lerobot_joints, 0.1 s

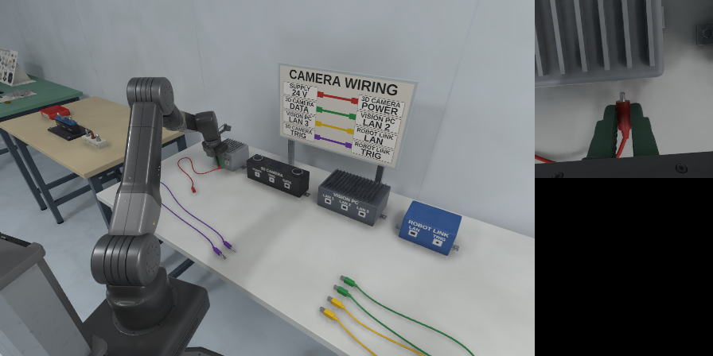R joints -18 56 61 -8 54 38, 725 118 50, 19 -6 -98, -27 -96 0, 13. Torso joints 455. Base. Camera -287 -492 727, 78 30 -54, 35 -94 -2
{"j1.pos": -17.7, "j2.pos": 55.7, "j3.pos": 61.1, "j4.pos": -8.0, "j5.pos": 53.7, "j6.pos": 37.7, "grip.pos": 11, "t1.pos": 455.5, "forward.pos": 0.0, "left.pos": 0.0, "turn_left.pos": 0.0}

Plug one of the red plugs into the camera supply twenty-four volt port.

{"j1.pos": -17.3, "j2.pos": 56.4, "j3.pos": 59.6, "j4.pos": -7.1, "j5.pos": 54.5, "j6.pos": 36.3, "grip.pos": 0, "t1.pos": 455.5, "forward.pos": 0.1, "left.pos": 0.1, "turn_left.pos": 0.0}
